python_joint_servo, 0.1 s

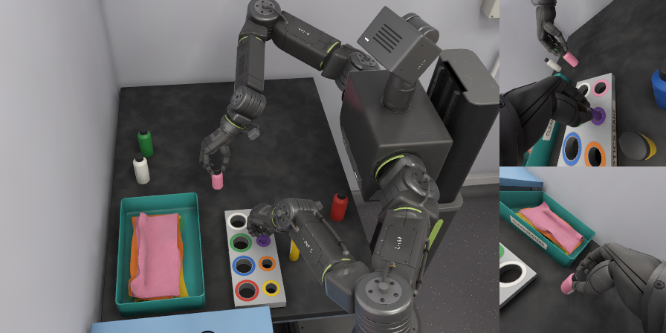R joints 108 43 -110 128 -122 59 -88, 465 -62 117, -3 20 -98, 99 15 0, 17, tips 12 23 104, 18 52 105, 4 52 106, -11 46 102, -23 48 91. L joints 112 65 -123 144 63 -41 35, 358 121 80, 1 -2 -100, -58 81 -3, 7, tips 12 -28 105, 18 -48 106, 4 -48 105, -11 -42 102, -23 -43 92. Torso joints 609. Base. Camera 510 853 1107, -10 -68 -73, -99 12 3
right.servo_j([1.881, 0.754, -1.918, 2.228, -2.129, 1.038, -1.541])
right.gripper.move(0.017)
right.move_thumb(0.012, 0.023, 0.104)
right.move_index(0.018, 0.052, 0.105)
right.move_middle(0.004, 0.052, 0.106)
right.move_ring(-0.011, 0.046, 0.102)
right.move_little(-0.023, 0.048, 0.091)
left.servo_j([1.958, 1.133, -2.149, 2.517, 1.102, -0.711, 0.612])
left.gripper.move(0.007)
left.move_thumb(0.012, -0.028, 0.105)
left.move_index(0.018, -0.048, 0.106)
left.move_middle(0.004, -0.048, 0.105)
left.move_ring(-0.011, -0.042, 0.102)
left.move_little(-0.023, -0.043, 0.092)
torso.move(0.609)
base.move(0.000, 0.000, 0.000)

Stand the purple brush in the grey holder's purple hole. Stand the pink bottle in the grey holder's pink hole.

right.gripper.move(0.001)
right.move_thumb(0.013, 0.033, 0.102)
right.move_index(0.018, 0.046, 0.103)
right.move_middle(0.003, 0.048, 0.104)
right.move_ring(-0.011, 0.047, 0.102)
right.move_little(-0.023, 0.048, 0.092)
left.gripper.move(0.009)
left.move_thumb(0.012, -0.027, 0.105)
left.move_index(0.018, -0.049, 0.106)
left.move_middle(0.004, -0.049, 0.106)
left.move_ring(-0.011, -0.043, 0.102)
left.move_little(-0.023, -0.044, 0.092)
base.move(0.000, 0.000, 0.001)
